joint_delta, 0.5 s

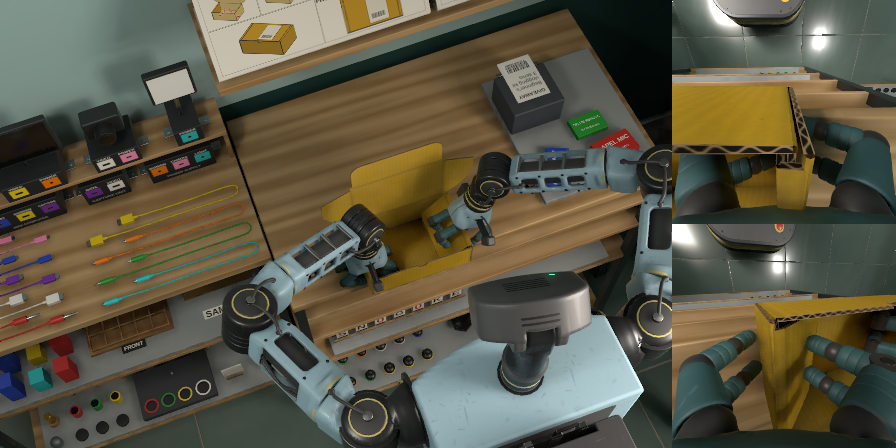R joints 96 39 -112 102 -78 55 147, 460 -76 855, 0 34 -94, 1 94 34, 47, tips 19 -36 128, 19 28 115, -19 28 115, -19 -33 127. L joints 89 33 -109 98 -93 71 155, 460 115 814, 0 0 -100, 1 100 0, 6, tips 19 13 108, 19 -9 106, -19 -9 106, -19 13 108. Torso joints 655. Base. Camera -290 302 2504, 46 -9 -88, -32 -94 -8

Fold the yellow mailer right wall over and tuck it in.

R531410463467456582579496t500501497i500498498m500499499r500501497 L491497495492496492497494t500498499i500502499m500502499r500495497 T499 B500500500
